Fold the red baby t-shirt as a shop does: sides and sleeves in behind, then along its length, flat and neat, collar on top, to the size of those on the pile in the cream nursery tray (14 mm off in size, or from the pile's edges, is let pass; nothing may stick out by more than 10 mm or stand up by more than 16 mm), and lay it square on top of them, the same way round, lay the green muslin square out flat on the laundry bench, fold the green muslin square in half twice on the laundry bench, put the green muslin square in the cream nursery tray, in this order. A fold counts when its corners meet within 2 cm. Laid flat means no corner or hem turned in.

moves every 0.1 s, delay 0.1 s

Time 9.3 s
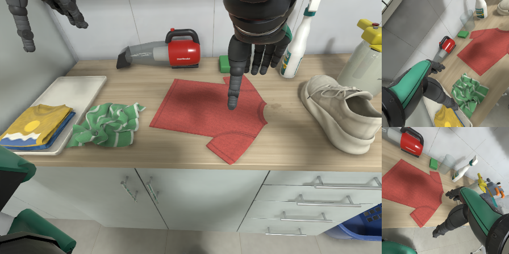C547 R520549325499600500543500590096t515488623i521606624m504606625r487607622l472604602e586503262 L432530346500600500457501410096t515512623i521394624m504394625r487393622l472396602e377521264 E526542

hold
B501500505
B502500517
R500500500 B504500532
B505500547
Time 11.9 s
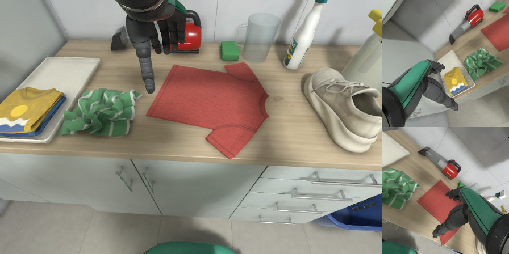C552 R481548326499600500503500600096t515488623i521606624m504606625r487607622l472604602e566502296 L391529310500600501497501400096t515512623i521394624m504394625r487393622l472396602e375519213 E502546

hold
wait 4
Lm500502500
Li498500500m500519499r500511501l500502501
Li496500500m500544485r500542494l502524507
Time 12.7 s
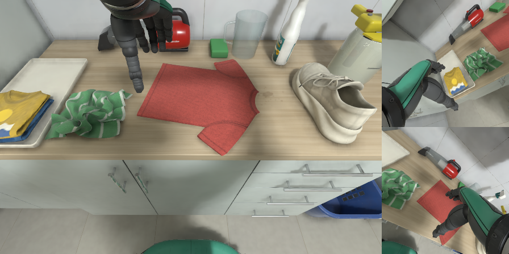C552 R478548325499600500500500600096t515488623i521606624m504606625r487607622l472604602e564502298 L389529307500600501500501400096t515512623i521394624m504394625r487393622l472396602e375519209 E500546

Li495500500m502556462r502564467l506554496
Lm502542456r503552448l507562468
Li498500500m502519468r502525456l504539454
hold
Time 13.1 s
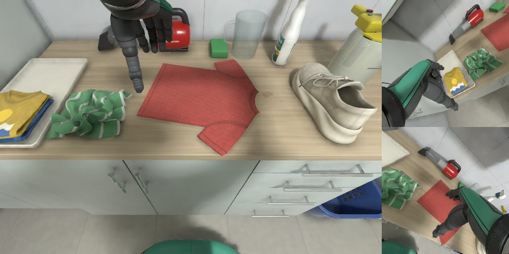C552 R478548325499600500500500600096t515488623i521606624m504606625r487607622l472604602e564502298 L389529307500600501500501400073t515512623i516395624m505452592r489457592l477449598e375519209 E500546

Lm500501494r500500495l500499484
Lm500500495r500499495l501500494
Rm500498500
Ri498500500m500481499r500489501l500498501 Lr500500498
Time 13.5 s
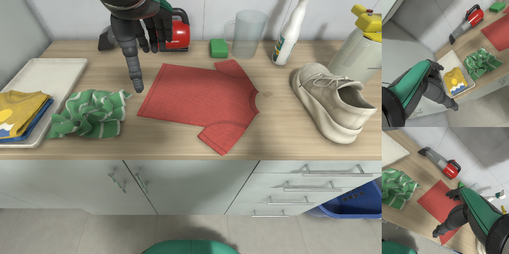C552 R478548325499600500500500600096t515488623i521606624m504606625r487607622l472604602e564502298 L389529307500600501500501400072t515512623i516395624m506457576r490460570l478461561e375519209 E500546

Ri496500500m500456485r500458494l502476507 Lr500500499
Ri495500500m502444462r502436467l506446496
Rm502458456r503448447l507438468
Ri498500500m502481468r502475456l504461454
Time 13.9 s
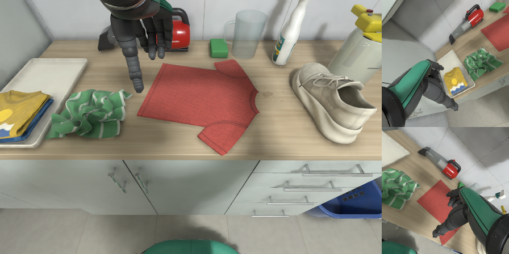C552 R478548325499600500500500600081t515488623i517606624m504562610r488564614l474578609e564502298 L389529307500600501500501400072t515512623i516394624m506457574r490460567l479461560e375519209 E500546

Rl502488462
Rm500499494l500500484
Rm500500495r500501495l501500495
R500500499
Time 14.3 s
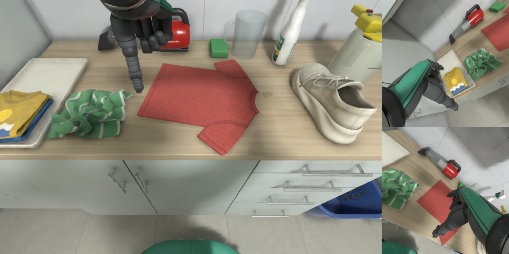C552 R478548325499600500500500600071t515488623i516605624m506543578r490539571l479539562e564502298 L389529307500600501500501400072t515512623i516394624m506457574r490460567l479461560e375519209 E500546

R498502497498500502500
R495504494494500505500l500501499e503503501
R493506490491500509500e507503500
R490507485487501512500e509506501
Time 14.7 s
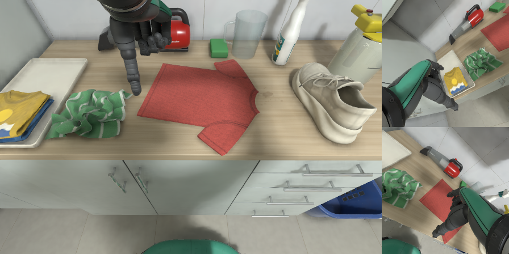C552 R477549324496600496500504600072t515488623i516605624m506543574r490540567l479539560e565503298 L389529307500600501500501400072t515512623i516394624m506457574r490460567l479461560e375519209 E500546

R486508479483502516500e509509502
R483505475480504519500e511508501
R481501471476505522500e514511501
R478494468471507525500e515516502
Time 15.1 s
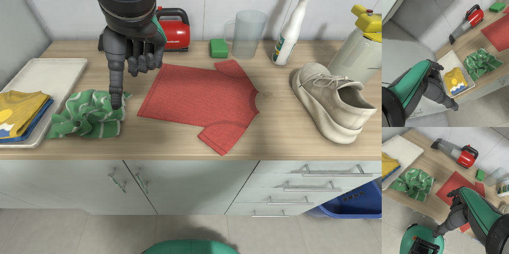C552 R470552314473592473500528596072t515488623i516605624m506543574r490540566l479539560e569506298 L389529307500600501500501400072t515512623i516394624m506457574r490460567l479461560e375519209 E500546

R477485468467510527500e517517502
R478476471463513529500e519517500
R480465475459515530500e522517498
R484455484455518530500e523519497
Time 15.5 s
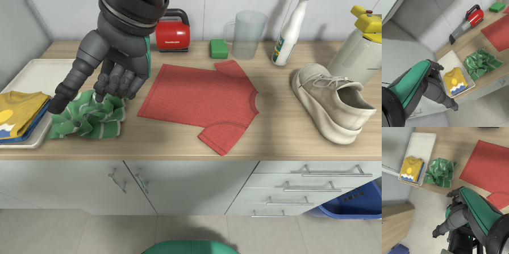C552 R459544300437553444493568573072t515488623i516606624m506543574r490540566l479539560e576512299 L389529307500600501500501400072t515512623i516394624m506457574r490460567l479461560e375519209 E500546

R490446498451521531500e522522496
R497443513447523530500e525522494
R507445529444525529500e523524493
R517450545442526528500e524524491
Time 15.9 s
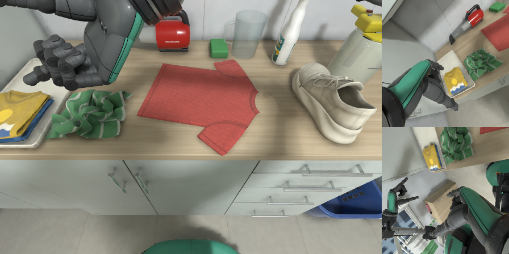C552 R453520298412479457469594517071t515488623i516606624m506543574r490540566l479539560e585520297 L389529307500600501500501400072t515512623i516394624m506457574r490460567l479461560e375519209 E500546

R526462558440527527500e524522489
R531477559437525525500
R533493553435522523500
R535510547434520521500
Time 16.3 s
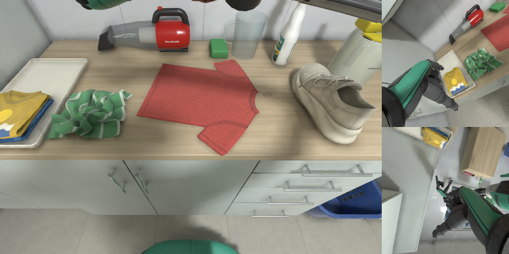C552 R461502320424440522436569466072t515488623i516606624m506543574r490540566l479539560e595528293 L389529307500600501500501400072t515512623i516394624m506457574r490460567l479461560e375519209 E500546

R536526541435519519500e515515489
R536540533437519518500e514516489
R536551523439519516500e513514488
R535557511441520513500e513511488
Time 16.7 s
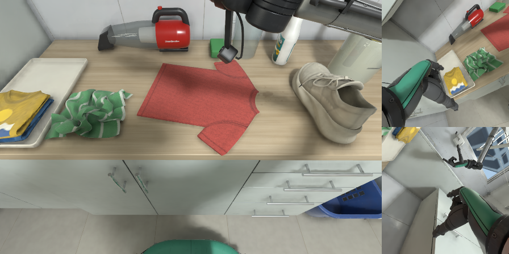C552 R480513344459488590410492458071t515488623i516606624m506543574r490540566l479539560e601534288 L389529307500600501500501400072t515512623i516394624m506457574r490460567l479461560e375519209 E500546

R533560499444520510500
R530561488448519508500
R528557479453518506500
R526551473457517503500
